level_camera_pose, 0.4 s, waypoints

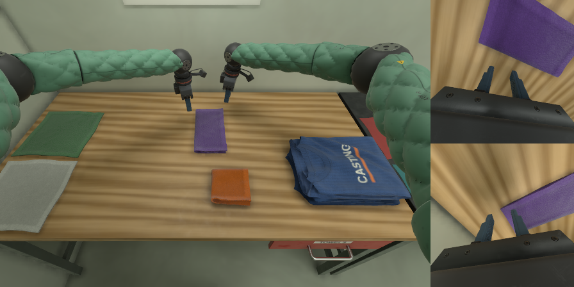R 58 607 825, -10 99 0, -22 -2 -98, 39. L -119 598 751, 5 100 0, 22 -1 -98, 36. Base. Head 0 48. Camera 1497, 0 75 66, 100 0 0
R515652456490599500478498402039 L470650438505600500522499402036 B500500500 E500500

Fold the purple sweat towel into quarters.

R510656456493600500494499400039 L472654449507600500505500400036
